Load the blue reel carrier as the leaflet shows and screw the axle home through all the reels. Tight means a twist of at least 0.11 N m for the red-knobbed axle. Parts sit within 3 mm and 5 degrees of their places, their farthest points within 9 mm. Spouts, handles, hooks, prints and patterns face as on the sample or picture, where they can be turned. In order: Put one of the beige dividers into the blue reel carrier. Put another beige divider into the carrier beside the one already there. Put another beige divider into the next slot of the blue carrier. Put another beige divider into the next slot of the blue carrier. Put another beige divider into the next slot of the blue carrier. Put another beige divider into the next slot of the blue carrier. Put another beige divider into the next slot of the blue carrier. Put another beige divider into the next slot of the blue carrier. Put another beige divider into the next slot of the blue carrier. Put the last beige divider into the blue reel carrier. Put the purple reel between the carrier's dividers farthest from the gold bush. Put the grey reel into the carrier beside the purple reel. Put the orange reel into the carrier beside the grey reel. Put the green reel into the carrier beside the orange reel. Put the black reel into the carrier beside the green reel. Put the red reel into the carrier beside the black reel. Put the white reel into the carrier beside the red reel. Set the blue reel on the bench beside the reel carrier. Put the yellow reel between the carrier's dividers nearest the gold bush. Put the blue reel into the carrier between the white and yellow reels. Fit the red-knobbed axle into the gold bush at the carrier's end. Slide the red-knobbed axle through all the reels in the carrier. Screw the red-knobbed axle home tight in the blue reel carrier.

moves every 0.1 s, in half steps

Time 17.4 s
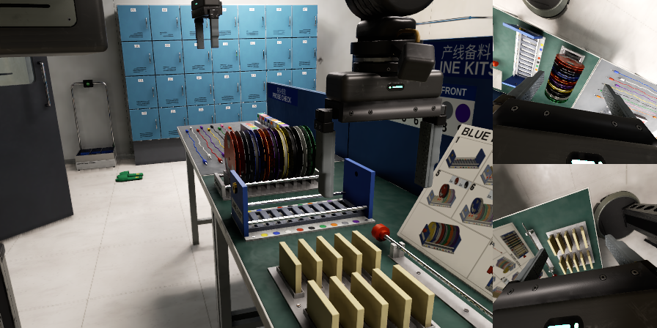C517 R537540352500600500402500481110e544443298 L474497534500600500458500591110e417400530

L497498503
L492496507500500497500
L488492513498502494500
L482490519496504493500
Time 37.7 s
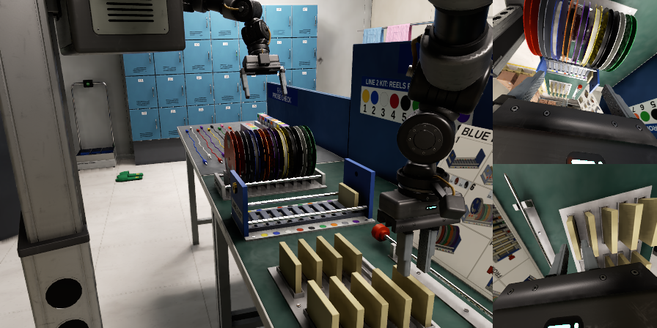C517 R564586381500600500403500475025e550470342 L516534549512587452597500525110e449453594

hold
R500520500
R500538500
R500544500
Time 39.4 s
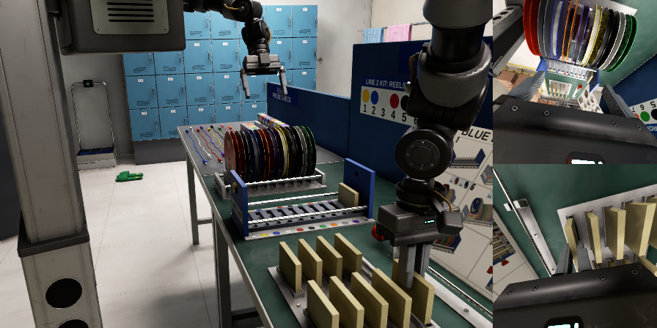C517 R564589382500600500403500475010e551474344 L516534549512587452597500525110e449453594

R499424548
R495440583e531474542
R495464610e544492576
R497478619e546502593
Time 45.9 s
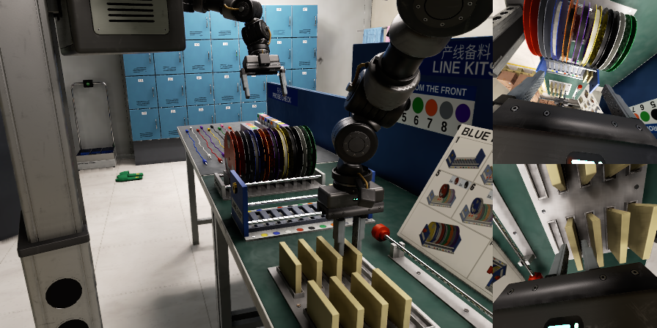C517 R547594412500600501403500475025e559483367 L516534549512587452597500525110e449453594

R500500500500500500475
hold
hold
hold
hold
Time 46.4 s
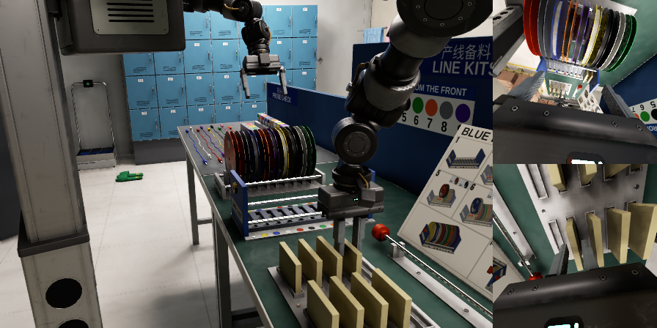C517 R547594412500600501403500475024e559483367 L516534549512587452597500525110e449453594

hold
hold
hold
R500494500
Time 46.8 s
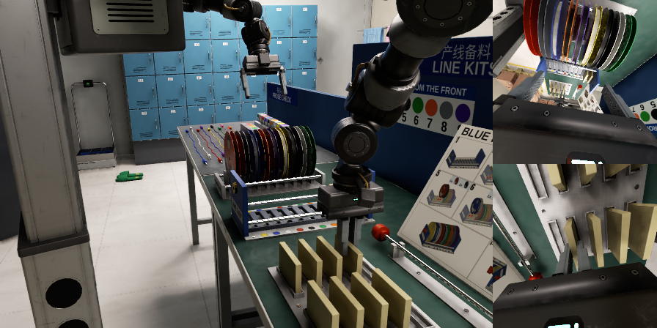C517 R547594412500600501403500475010e559483367 L516534549512587452597500525110e449453594

R500464503
R501434510
R503426540e521454527
R505436570
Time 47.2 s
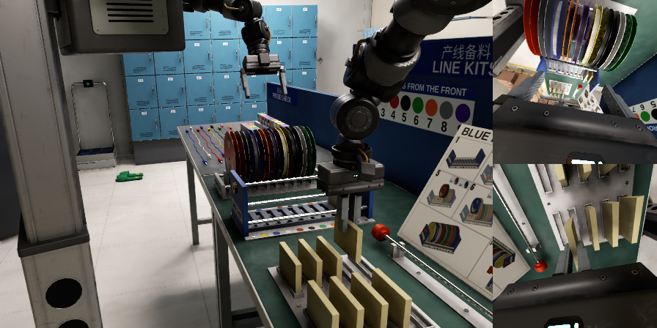C517 R547582417500600501403500475010e561477367 L516534549512587452597500525110e449453594

R507454597
R508472607
R509482614
R508484610e508492610
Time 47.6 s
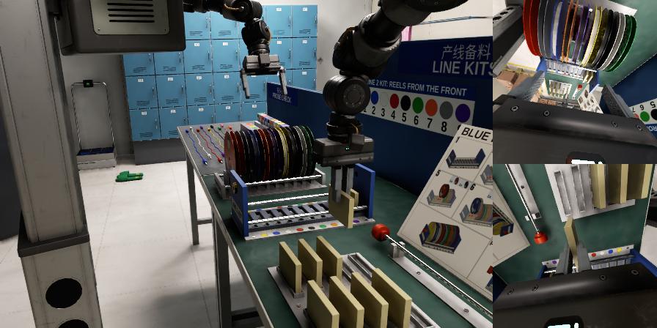C517 R548577438499600500403500475010e565474386 L516534549512587452597500525110e449453594

R509482608
R508482610
R508484610
R508484610
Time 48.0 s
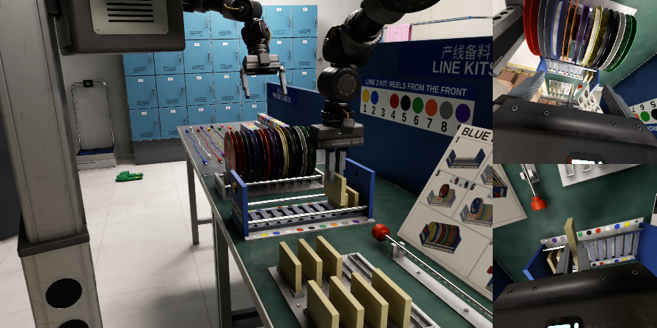C517 R550573460499600500403500475010e564473407 L516534549512587452597500525110e449453594

R509484611
R508492607
R508522591
R505556570e463534574
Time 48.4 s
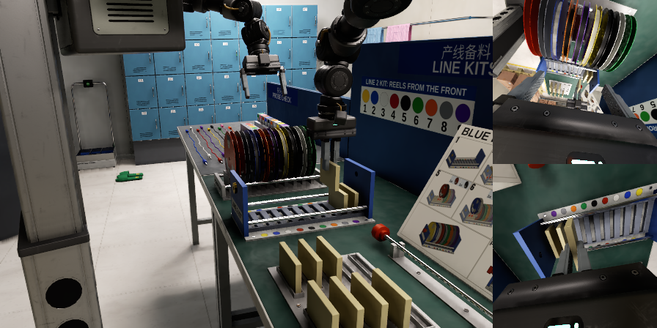C517 R551575480499600500403499475010e559474426 L516534549512587452597500525110e449453594

R503576537
R502572514
R502546499
hold
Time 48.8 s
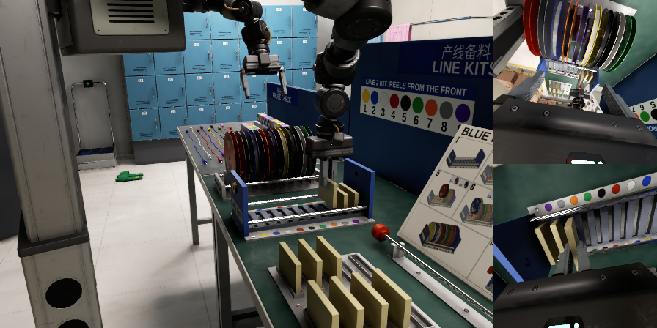C517 R552587483500600500403500475010e553482433 L516534549512587452597500525110e449453594

hold
hold
hold
R500518500
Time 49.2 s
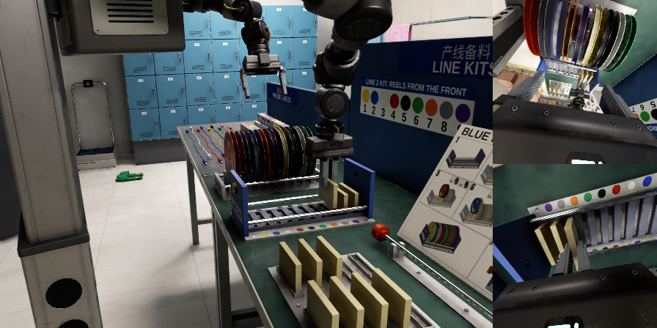C517 R552587483500600501403500475010e553482433 L516534549512587452597500525110e449453594

R500536500
R497542500499500498500
R497530500500500497500
R500516500
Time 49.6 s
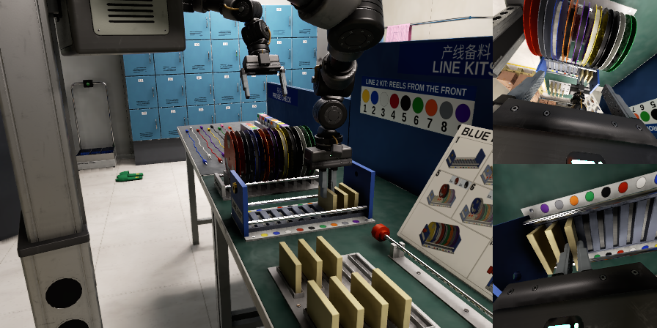C517 R551594483501600500403501475010e551487434 L516534549512587452597500525110e449453594

hold
hold
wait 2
R500500500
R500500500500500500512
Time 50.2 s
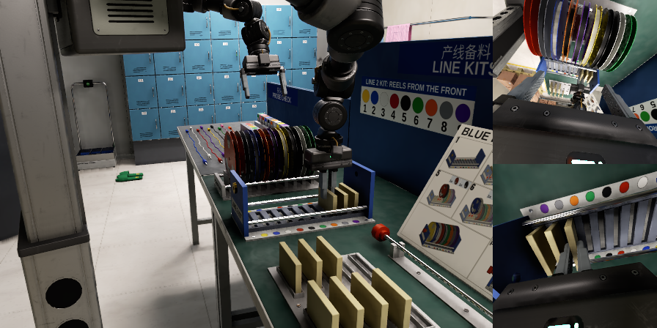C517 R552594483501600501403501475010e551487434 L516534549512587452597500525110e449453594

hold
hold
hold
hold
hold
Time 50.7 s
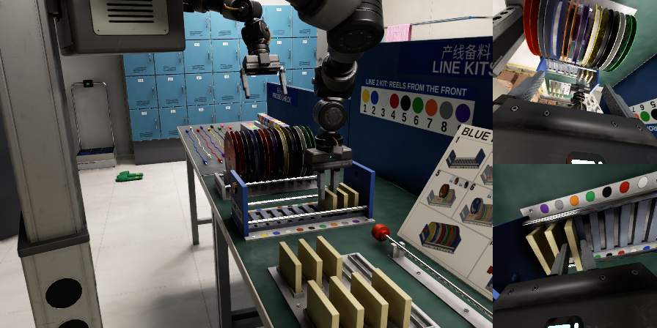C517 R552594483500600501403501475022e550488434 L516534549512587452597500525110e449453594

R501490483
R509476455
R517464425
R515464405e546464410
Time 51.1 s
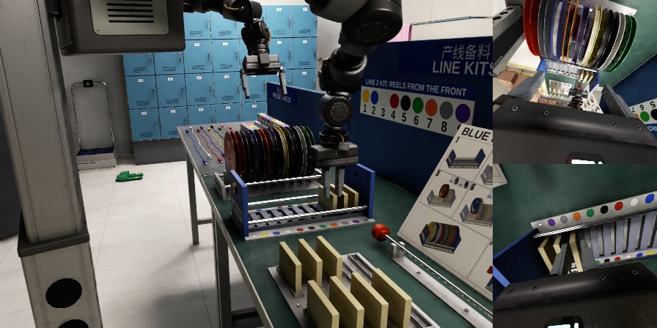C517 R554589473501600501403501475022e556484426 L516534549512587452597500525110e449453594

R512468395e543464402
R505476390e534470399
R502486390498500501503
R501494388
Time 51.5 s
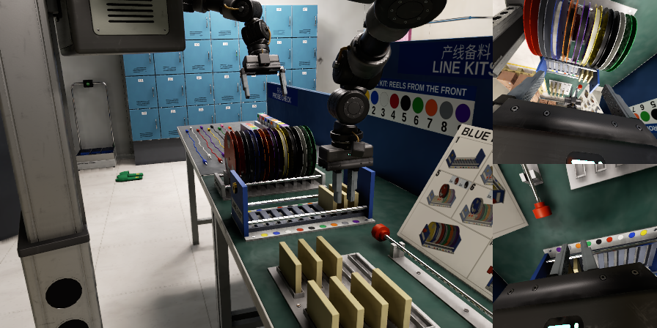C517 R555585451501600501403501475023e563478406 L516534549512587452597500525110e449453594

R500498387
R497498386
R497498386e498488396
R497498386e493482397
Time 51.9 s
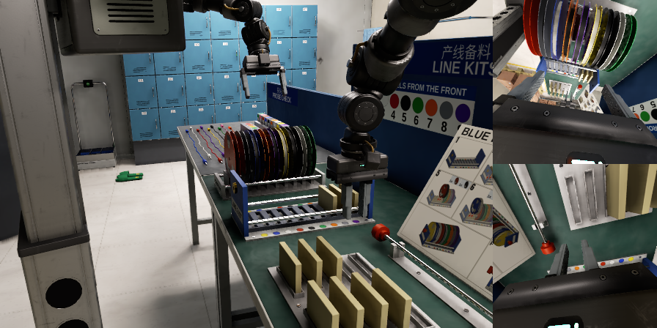C517 R555584429500600500403500475025e564476384 L516534549512587452597500525110e449453594

R498498388
R497498386
R497498389
R497498386
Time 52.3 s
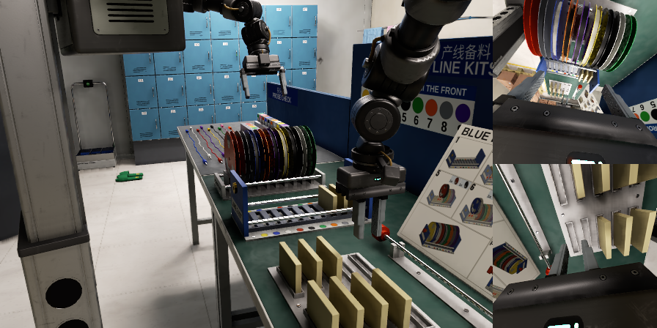C517 R554584406500600500403500475025e560473363 L516534549512587452597500525110e449453594

R498500388e453494387
R500500387e448492394
R499504395e451490413
R502508414e462488438
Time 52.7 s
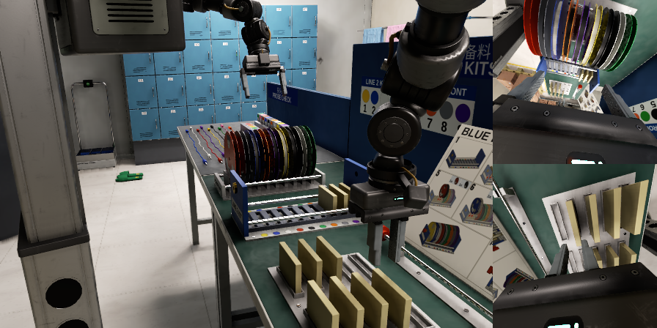C517 R554584385500600500403500475025e551471342 L516534549512587452597500525110e449453594

R501510441
R502506472
R502502493
hold
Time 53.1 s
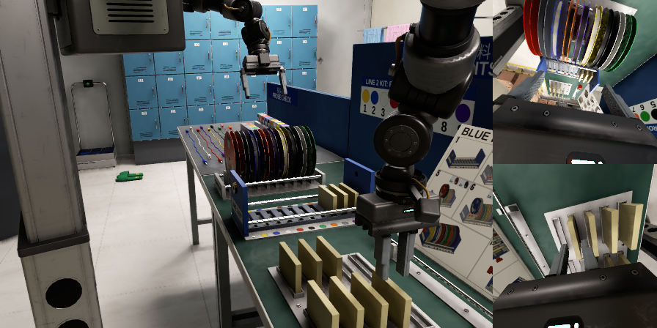C517 R555586379500600500403500475025e547470337 L516534549512587452597500525110e449453594

hold
R500520500
R500540500
R498544501
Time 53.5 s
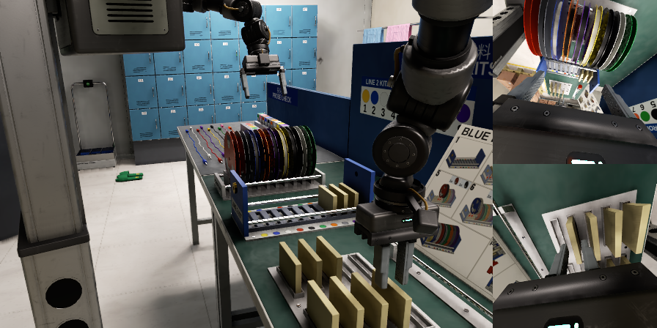C517 R555591379500600500403500475025e548473339 L516534549512587452597500525110e449453594

R500534500
R500518500
R500506500
hold
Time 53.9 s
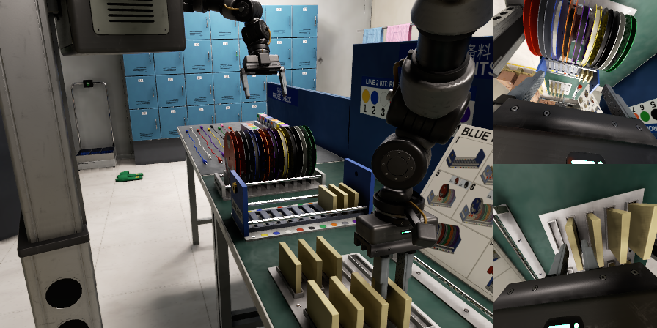C517 R555594379500600500403500475025e548476340 L516534549512587452597500525110e449453594

R500500500500500500475
R500500500
hold
hold
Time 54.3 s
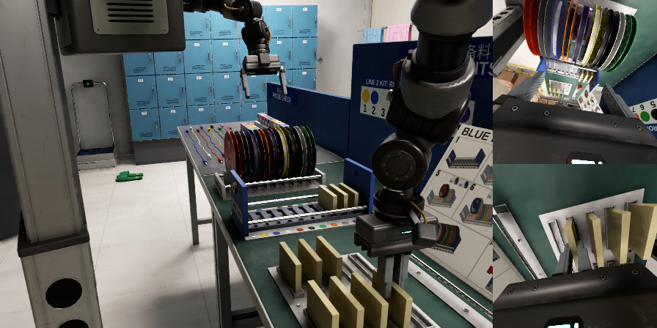C517 R555594379500600500403500475010e548476340 L516534549512587452597500525110e449453594

hold
hold
R500494500
R498462504
R499430514
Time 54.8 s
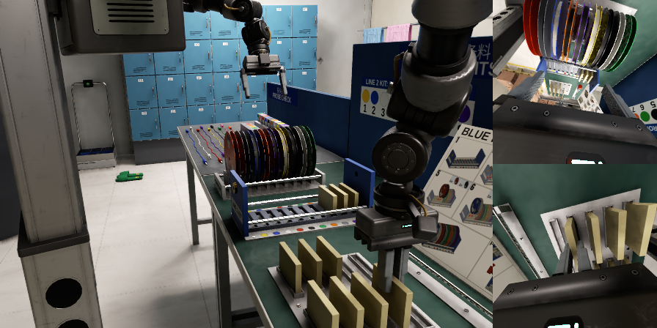C517 R555590379500600500403500475010e548474339 L516534549512587452597500525110e449453594

R495424546
R491440582e534482545
R489462610e551498580
R491478618e555504600
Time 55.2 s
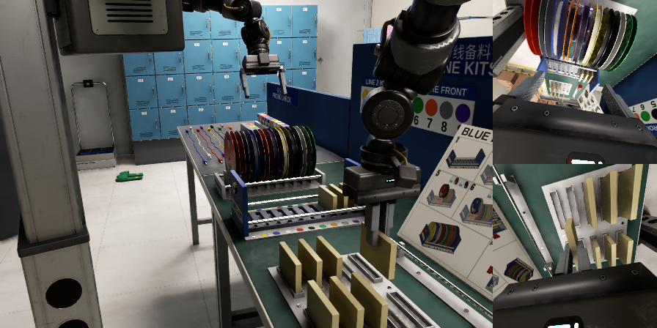C517 R553579396500600500403500475010e553470345 L516534549512587452597500525110e449453594

R490486620
R487486620
R486488618
R486488618
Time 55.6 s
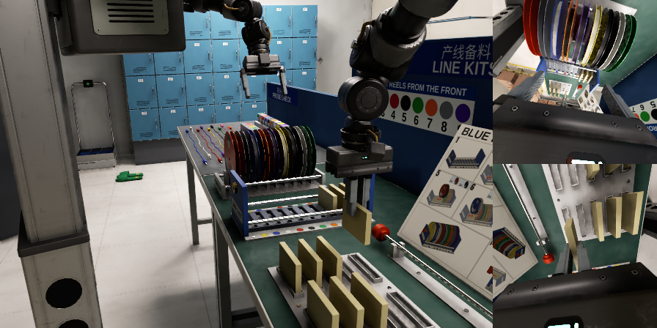C517 R551576420500600500403500475010e562472367 L516534549512587452597500525110e449453594

R489486618e523502618
R490486620e517496620
R491486618
R489488618
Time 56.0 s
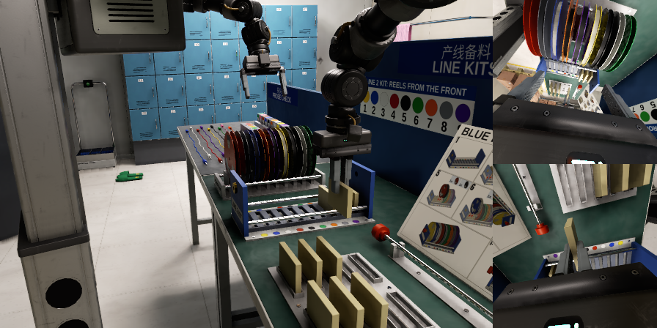C517 R549574444500600500403500475010e565472391 L516534549512587452597500525110e449453594

R487486617
R486486618
R487488617
R489496615e474500607
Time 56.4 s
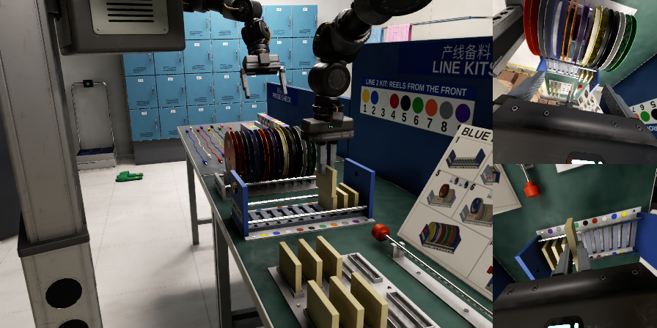C517 R546571467500600500403500475010e563473414 L516534549512587452597500525110e449453594

R491524603e467514597
R493554583
R495576546
R499574517
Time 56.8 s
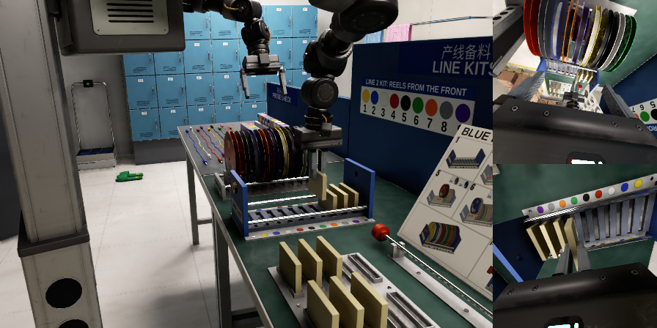C517 R544582482500600500403500475010e555479431 L516534550512587452597500525110e449453594

R500550497
hold
R500502497
hold
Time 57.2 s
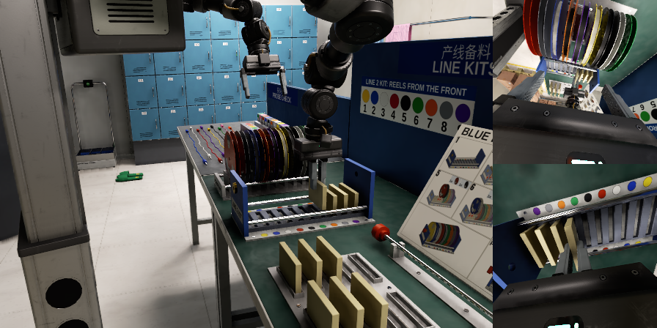C517 R544587481500600500403500475010e553484431 L516534549512587452597500525110e449453594

hold
R500518500
R500536500
R499542498
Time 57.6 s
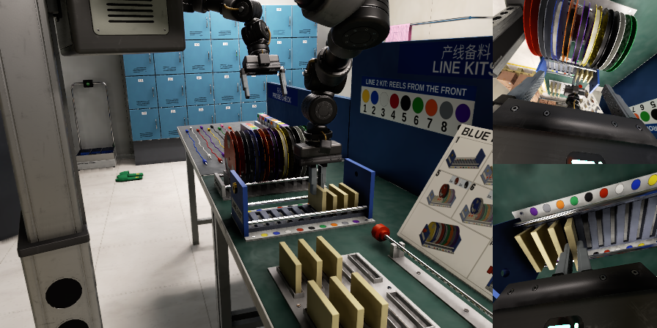C517 R544591482500600500403500475010e552486432 L516534549512587452597500525110e449453594

R500530500
R500516500
hold
hold
R500500500500500500512
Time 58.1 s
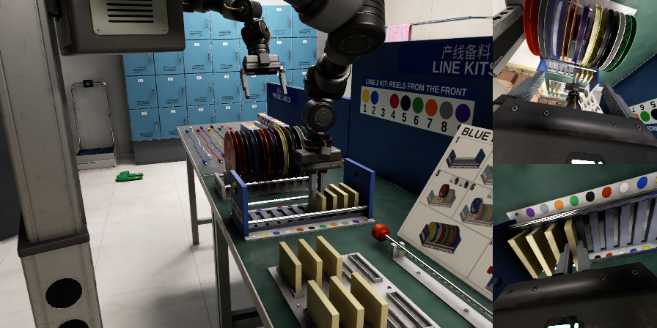C517 R544594481500600500403500475010e551489432 L516534549512587452597500525110e449453594

hold
hold
hold
R500498494
